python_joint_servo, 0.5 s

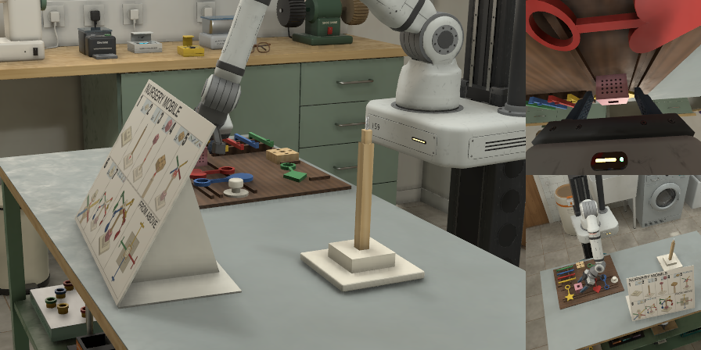R joints 9 50 109 -75 47 -30, 545 -232 846, -4 -70 -71, 100 -5 0, 76. Torso joints 538. Base. Camera 1359 1547 1338, -47 -84 -27, -87 49 1
arm.servo_j([0.150, 0.874, 1.900, -1.302, 0.817, -0.519])
arm.gripper.move(0.076)
torso.move(0.538)
base.move(0.000, 0.000, 0.000)

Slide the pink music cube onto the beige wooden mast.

arm.servo_j([0.161, 0.894, 1.899, -1.338, 0.805, -0.494])
arm.gripper.move(0.042)
